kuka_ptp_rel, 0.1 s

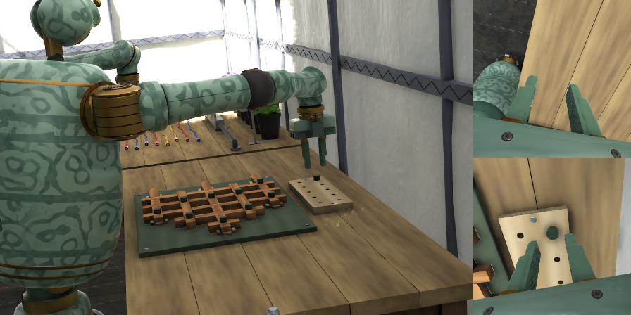R joints 103 21 -103 42 -110 99 -69, 678 -255 56, 0 0 -100, 86 -52 0, 31. L joints 111 55 -90 99 136 -119 -37, 523 303 158, 0 0 -100, 85 -53 0, 37. Torso joints 236. Base. Camera -740 -1434 515, 68 70 -23, 70 -71 -10

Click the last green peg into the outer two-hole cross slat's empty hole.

R: PTP_REL {A1 -0.38, A2 -0.17, A3 0.06, A4 -0.37, A5 0.02, A6 -0.33, A7 -0.03}
